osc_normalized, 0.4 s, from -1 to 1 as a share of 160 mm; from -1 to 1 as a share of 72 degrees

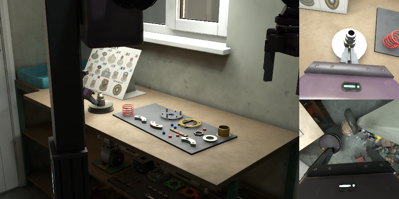R 343 -495 1227, 0 0 -100, 0 -100 0, 110. L 98 614 851, 62 33 -71, 47 -88 0, 7. Base. Camera -236 -1201 1466, 31 90 -31, 94 -33 0

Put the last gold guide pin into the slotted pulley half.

[0.000, 0.000, 0.000, 0.000, 0.000, 0.000, -1.00, 0.001, 0.013, 0.009, 0.000, 0.000, 0.000, 1.00, 0.000, 0.000, 0.000]
